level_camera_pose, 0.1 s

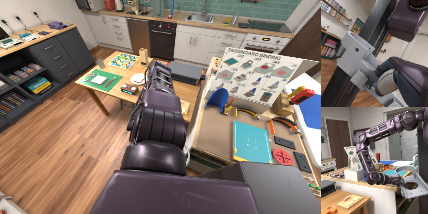R -20 585 165, 43 79 -43, 23 -55 -80, 3, tips 13 30 104, 18 45 105, 4 44 105, -11 44 102, -24 47 91. Base. Head -85 53. Camera 711, 0 80 60, 100 0 0
R495646291543579457523445420003t500500500i500500500m500500500r500500500l500500500 B500500500 E500500

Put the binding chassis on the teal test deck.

R499647292544579457525443421000t502535480i498475485m500494497r500497498l501498500 E501500
